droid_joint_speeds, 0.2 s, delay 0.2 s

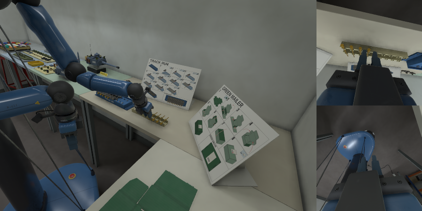R joints 2 -42 143 0 -101 -2, 183 -219 88, 0 0 -100, 0 -100 0, 18. L joints -42 27 63 -31 -81 -106, 567 -70 55, 46 27 -85, -50 87 1, 18. Torso joints 719. Base. Camera 248 -754 547, 42 76 -49, 90 -44 9

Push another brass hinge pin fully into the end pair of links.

[-0.01, 0.00, 0.00, 0.00, 0.00, 0.01, 0.81, 0.00, 0.01, -0.07, 0.00, 0.06, 0.04, 0.81, 0.000, 0.000, 0.000, 0.00]
